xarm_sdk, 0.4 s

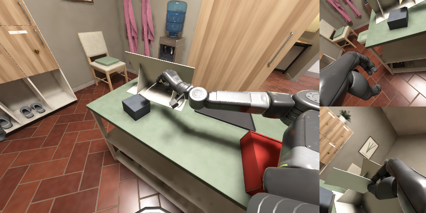R 608 -247 188, 79 23 -57, 55 17 82, 0, tips 15 42 123, 17 52 126, 6 45 63, -10 43 56, -22 42 50. L 440 271 192, -5 -9 -99, -87 50 0, 31, tips 15 -24 124, 23 -70 125, 6 -70 125, -10 -40 66, -21 -39 60. Base. Head -24 32. Camera 167 -36 457, 66 -35 -66, -41 -91 8
right.set_servo_cartesian([608.4, -247.4, 188.4, 125.1, 0.2, 106.5])
right.set_gripper_position(0)
right.move_thumb(14.7, 42.4, 123.4)
right.move_index(16.6, 51.5, 125.6)
right.move_middle(6.4, 44.6, 62.6)
right.move_ring(-10.0, 43.4, 55.7)
right.move_little(-22.0, 42.0, 50.4)
left.set_servo_cartesian([439.9, 270.7, 192.5, -179.9, -5.9, -120.1])
left.set_gripper_position(278)
left.move_thumb(15.0, -23.8, 124.4)
left.move_index(23.5, -70.0, 125.4)
left.move_middle(5.9, -70.3, 125.0)
left.move_ring(-9.6, -39.7, 66.5)
left.move_little(-21.4, -38.9, 59.9)
base.move(0.0, 0.0, 0.0)
head.move(-24.5, 32.0)

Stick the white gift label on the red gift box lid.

right.set_servo_cartesian([607.6, -248.3, 188.8, 125.0, 0.1, 106.5])
right.set_gripper_position(5)
right.move_thumb(18.6, 60.6, 115.4)
right.move_index(20.3, 29.5, 114.9)
right.move_middle(6.4, 44.7, 62.6)
right.move_ring(-10.1, 43.6, 55.6)
right.move_little(-21.7, 42.0, 50.3)
left.set_servo_cartesian([439.1, 269.9, 193.1, -179.9, -5.8, -120.1])
left.set_gripper_position(276)
left.move_thumb(15.1, -23.6, 124.5)
left.move_index(23.5, -70.1, 125.4)
left.move_middle(5.9, -69.7, 125.1)
left.move_ring(-9.7, -39.7, 66.5)
left.move_little(-21.2, -39.3, 59.7)
base.move(-3.3, 0.1, -11.0)
head.move(-24.4, 32.1)
